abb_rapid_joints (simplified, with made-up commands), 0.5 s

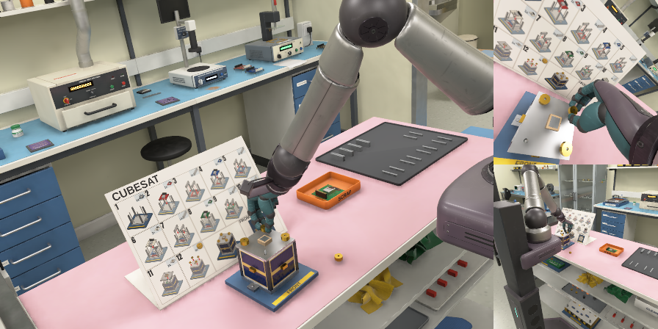R joints -55 51 -28 104 -70 5 117, 534 241 987, 1 1 -100, 99 -10 0, 10, tips 15 33 124, 24 60 124, 5 58 125, -10 42 56, -22 41 51. Torso joints 845. Base. Camera -223 833 1585, 73 -55 -41, -64 -75 -14
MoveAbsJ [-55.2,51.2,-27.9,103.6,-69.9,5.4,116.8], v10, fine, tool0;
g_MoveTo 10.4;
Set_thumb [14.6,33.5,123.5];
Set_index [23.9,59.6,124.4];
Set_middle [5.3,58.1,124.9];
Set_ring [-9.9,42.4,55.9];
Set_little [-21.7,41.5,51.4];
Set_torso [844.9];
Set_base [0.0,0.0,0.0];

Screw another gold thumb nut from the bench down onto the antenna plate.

MoveAbsJ [-46.9,55.2,-11.2,85.2,-37.2,50.0,121.9], v150, fine, tool0;
g_MoveTo 0.0;
Set_thumb [18.2,56.1,115.4];
Set_index [21.5,48.7,120.6];
Set_middle [5.6,47.6,119.9];
Set_ring [-10.0,42.2,56.0];
Set_little [-21.2,41.2,52.1];
Set_base [0.1,0.0,0.0];
